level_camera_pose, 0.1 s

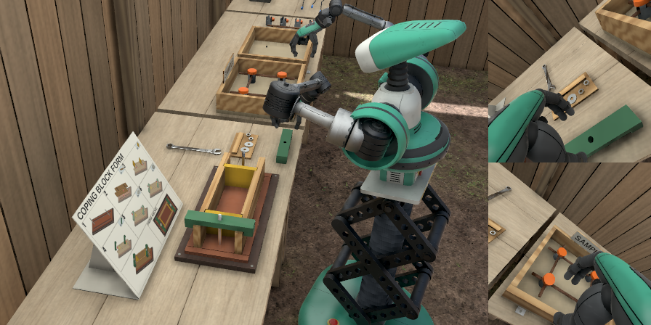R 263 873 2069, 1 100 0, -98 1 22, 51, tips 14 14 125, 24 79 126, 6 80 126, -10 40 66, -22 39 60. L 187 1039 1782, -1 100 -1, 98 1 -19, 58, tips 15 -10 124, 24 -83 125, 6 -83 125, -10 -40 66, -21 -39 60. Base. Camera 1148, 1 56 83, 100 -3 0
R566718767501600500402501522051t500500500i500500500m500500500r500500500l500500500 L547760695499600499598501481058t500500500i500500500m500500500r500500500l500500500 B500500500

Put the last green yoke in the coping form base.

Rt500499500i500501500 L546765695498600500598502482058
